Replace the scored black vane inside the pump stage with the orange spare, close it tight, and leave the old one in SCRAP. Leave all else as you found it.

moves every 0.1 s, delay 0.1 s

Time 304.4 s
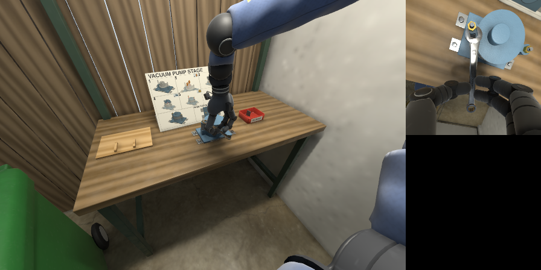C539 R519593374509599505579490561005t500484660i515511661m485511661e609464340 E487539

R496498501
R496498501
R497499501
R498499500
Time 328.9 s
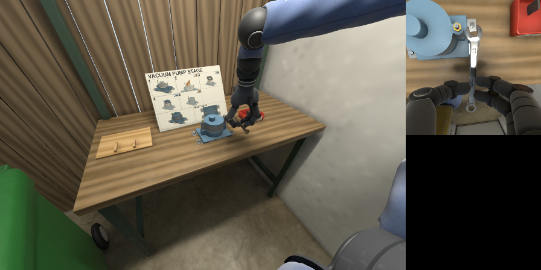C539 R541590379509600504596490526005t500484659i515511661m485511660e630475335 E487539

R489506492
R496505496
hold
R499499499
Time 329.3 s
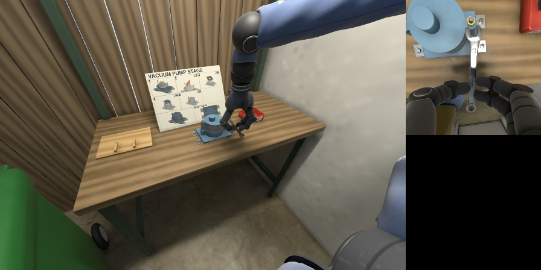C539 R538593377509600503596491526005t500484659i515511661m485511660e628476336 E487539

hold
hold
R499499499500500502500
R500500500499500504500
R500500501499500503500
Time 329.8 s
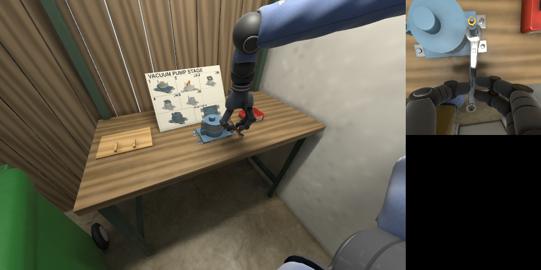C539 R538593377506600503596493526005t500484659i515511661m485511660e631478336 E487539

R499500501
hold
hold
hold
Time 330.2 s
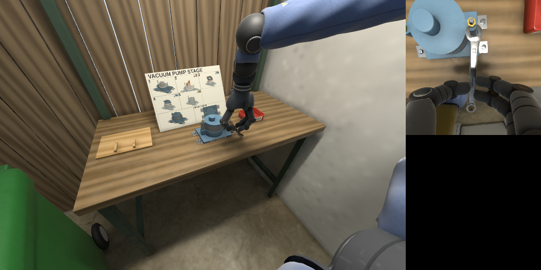C539 R538594378505600502596495526005t500484659i515511661m485511660e631478336 E487539

hold
hold
R499499499500500501500
hold
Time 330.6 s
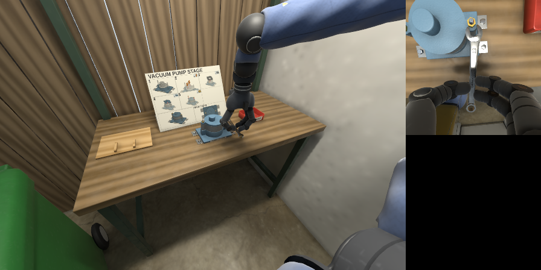C539 R538594378504600502596495526005t500484659i515511661m485511660e632479336 E487539

hold
hold
R499499500
hold
hold
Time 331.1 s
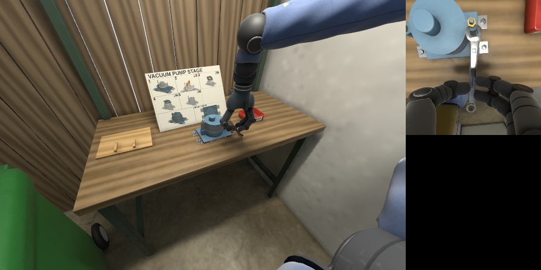C539 R538594378504600502596496526005t500484659i515511661m485511660e632479336 E487539

R499498499
R498498499
R498498500
hold
R499498500
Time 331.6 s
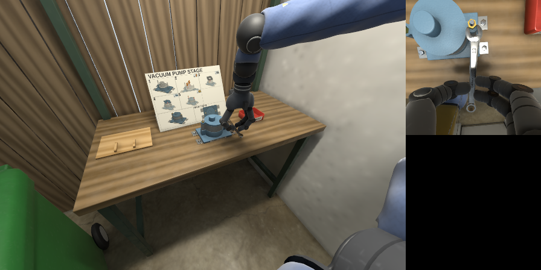C539 R537594379504600502596496526005t500484659i515511661m485511660e632479336 E487539

R498498501
R497499502
R497499502
R498498502
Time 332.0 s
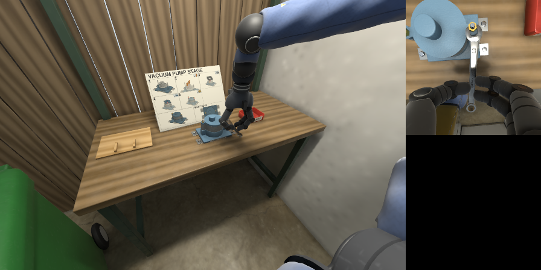C539 R537594380504600502596496526005t500484659i515511661m485511660e631479337 E487539

R498498502
hold
hold
hold
R496499498500503500500
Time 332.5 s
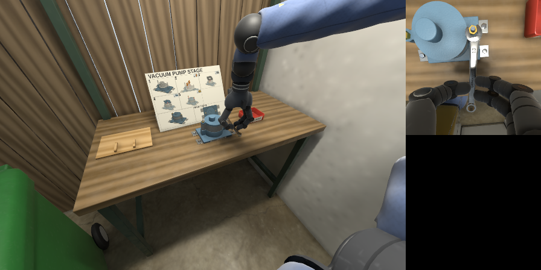C539 R536594381504600502596496526005t500484659i515511661m485511660e630479337 E487539

R494499498500506499500
R491498497501509498500i500486491
R488498496501512498500e486495506
R485498497500515498500e483494508
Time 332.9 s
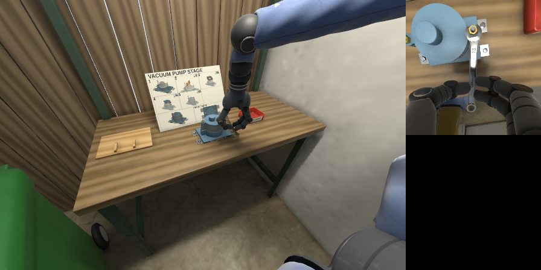C539 R533594380506600502599494516005t500484659i515511661m485511660e625477340 E487539

R484498497500516498500
R484498498500517498500
R484498499500517497500
R484498500500517498500
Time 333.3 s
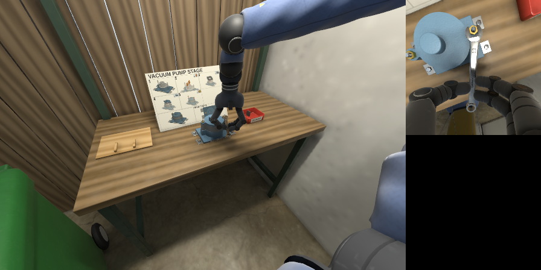C539 R527594379509600500599491490005t500484659i515511661m485511660e616475344 E487539

R483498502500517499500
R484498503500517500500e487501508
R484499503500517500500
R485499504500517500500
